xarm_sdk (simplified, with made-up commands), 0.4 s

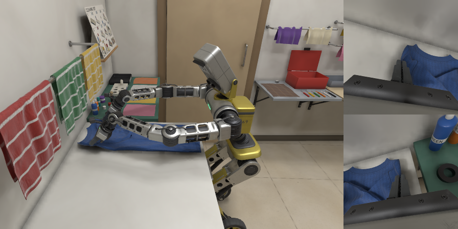R 742 -110 832, 67 3 -74, -2 -100 -5, 3. L 751 139 832, 67 -5 -74, -2 -100 5, 2. Base. Camera 398 1110 1526, -6 -88 -48, -100 5 2
right.set_servo_cartesian([741.5, -110.1, 832.0, -176.1, -42.1, -3.6])
right.set_gripper_position(24)
left.set_servo_cartesian([751.1, 139.0, 831.6, 176.1, -42.3, 1.8])
left.set_gripper_position(15)
base.move(0.0, 0.0, 0.0)

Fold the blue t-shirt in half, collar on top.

right.set_servo_cartesian([719.9, -109.5, 875.1, -175.9, -43.8, -4.2])
right.set_gripper_position(3)
left.set_servo_cartesian([730.0, 140.3, 875.3, 176.2, -43.5, 1.7])
left.set_gripper_position(2)
